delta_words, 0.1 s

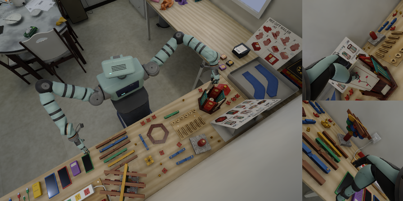R -516 1097 189, 0 100 0, 50 0 -86, 81, tips 13 -10 103, 18 89 104, 3 90 105. L 429 1000 643, 3 100 -5, -42 5 91, 0, tips 14 -35 104, 18 -45 105, 3 -44 106. Base. Camera 2052, -4 90 44, 100 4 0

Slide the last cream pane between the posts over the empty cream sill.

R right 0 tipaway 0 L down 32 tipaway 0t506459470i498528482m502516490 B500500500
